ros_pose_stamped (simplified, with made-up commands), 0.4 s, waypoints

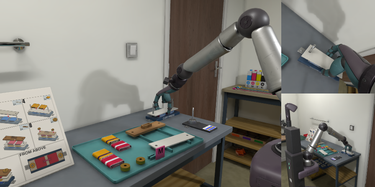R 651 -56 36, 0 0 -100, 100 0 0, 58, tips 15 10 125, 23 83 125, 6 83 125, -10 40 62, -21 39 56. Base. Camera -50 785 355, 70 -68 -21, -70 -72 0
pose: {position: {x: 0.6509, y: -0.0558, z: 0.0363}, orientation: {x: -0.706, y: -0.708, z: 0.000, w: 0.000}}
gripper: {position: 0.0578}
thumb: {thumb_x: 0.0149, thumb_y: 0.0102, thumb_z: 0.1246}
index: {index_x: 0.0234, index_y: 0.0827, index_z: 0.1253}
middle: {middle_x: 0.0063, middle_y: 0.0833, middle_z: 0.1253}
ring: {ring_x: -0.0099, ring_y: 0.0397, ring_z: 0.0622}
little: {little_x: -0.0214, little_y: 0.0392, little_z: 0.0560}
base: {forward: 0.0000, left: 0.0000, turn_left: 0.000}

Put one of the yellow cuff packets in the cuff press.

pose: {position: {x: 0.6495, y: -0.0384, z: 0.0654}, orientation: {x: -0.706, y: -0.708, z: 0.000, w: 0.001}}
gripper: {position: 0.0580}
thumb: {thumb_x: 0.0149, thumb_y: 0.0106, thumb_z: 0.1246}
index: {index_x: 0.0234, index_y: 0.0827, index_z: 0.1254}
middle: {middle_x: 0.0062, middle_y: 0.0837, middle_z: 0.1254}
ring: {ring_x: -0.0099, ring_y: 0.0392, ring_z: 0.0653}
little: {little_x: -0.0216, little_y: 0.0391, little_z: 0.0592}
base: {forward: 0.0001, left: 0.0000, turn_left: 0.000}
